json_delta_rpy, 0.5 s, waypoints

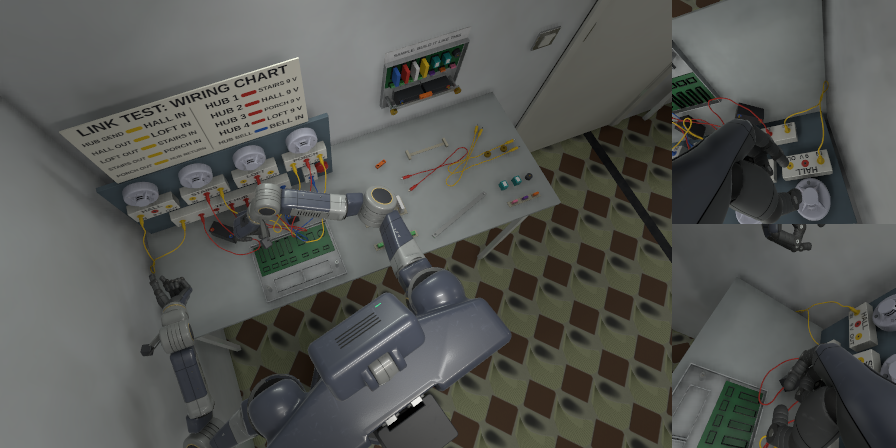R 534 72 273, -8 -16 -98, 42 89 -18, 10, tips 18 29 106, 18 64 108, 6 43 74, -10 40 66, -22 39 59. L 563 365 324, 99 11 0, -3 27 96, 16, tips 15 -25 125, 15 -69 125, 6 -44 74, -10 -40 66, -22 -39 60. Base. Camera 36 73 1474, 31 -18 -93, -55 -83 -3

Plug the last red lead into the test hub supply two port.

{"right": {"position": {"x": 1.1, "y": -8.5, "z": 0.0}, "rotation": {"roll": 0.4, "pitch": 0.1, "yaw": -0.1}, "thumb": {"thumb_x": 0.0, "thumb_y": 0.3, "thumb_z": 0.8}, "index": {"index_x": -0.3, "index_y": 0.1, "index_z": 0.0}, "middle": {"middle_x": 0.0, "middle_y": 0.0, "middle_z": 0.1}, "ring": {"ring_x": 0.0, "ring_y": 0.1, "ring_z": 0.4}, "little": {"little_x": 0.0, "little_y": 0.1, "little_z": -0.3}}, "left": {"position": {"x": 1.0, "y": -8.6, "z": 2.3}, "rotation": {"roll": 0.8, "pitch": 0.1, "yaw": -0.1}, "thumb": {"thumb_x": 0.3, "thumb_y": 0.7, "thumb_z": -0.4}, "index": {"index_x": -0.2, "index_y": 0.0, "index_z": -0.1}, "middle": {"middle_x": 0.0, "middle_y": 0.0, "middle_z": 0.1}, "ring": {"ring_x": -0.1, "ring_y": 0.0, "ring_z": -0.1}, "little": {"little_x": 0.2, "little_y": 0.0, "little_z": 0.1}}, "base": {"forward": -1.2, "left": -120.9, "turn_left": -6.8}}
